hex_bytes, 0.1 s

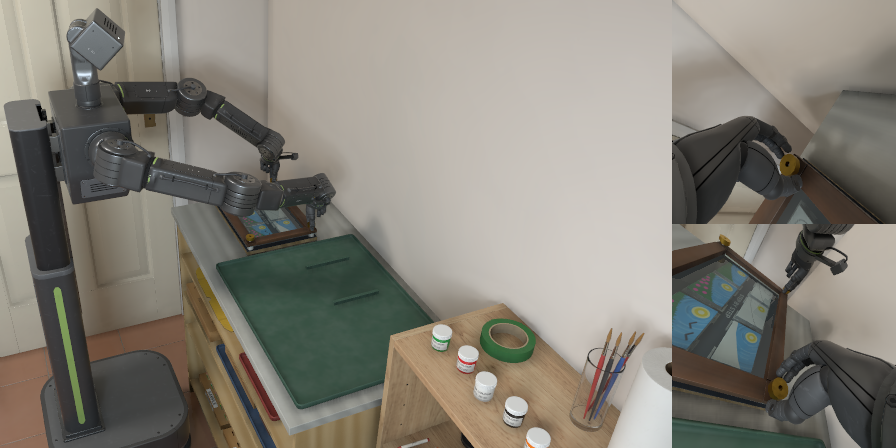R -14 1102 1798, 0 100 0, -11 0 99, 31, tips 12 18 104, 20 61 106, 5 61 105, -9 33 56, -18 33 50. L -152 1102 2076, 0 100 0, 11 0 -99, 30, tips 13 -18 104, 20 -61 105, 5 -61 105, -8 -34 56, -18 -33 50. Base. Camera 2000, 3 52 85, 100 -6 0

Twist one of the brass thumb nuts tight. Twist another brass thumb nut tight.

80080C802801800839BC28008008008008008008008008008008008008008008007F48038008017FE83ABA4800800800800800800800800800800800800800800800800800800
